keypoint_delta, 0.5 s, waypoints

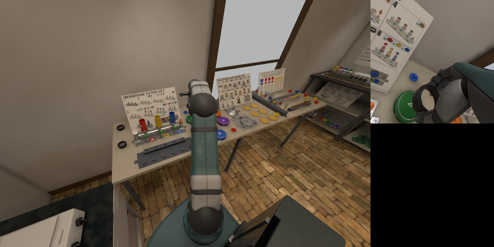R 39 515 816, 0 100 0, -2 0 100, 53, tips 15 13 124, 24 80 125, 6 80 125. Base. Head -38 41. Camera 709, 0 65 76, 100 0 0

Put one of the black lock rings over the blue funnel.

R359513434512500517488500484t501510499i499494499m500495499 B500500500
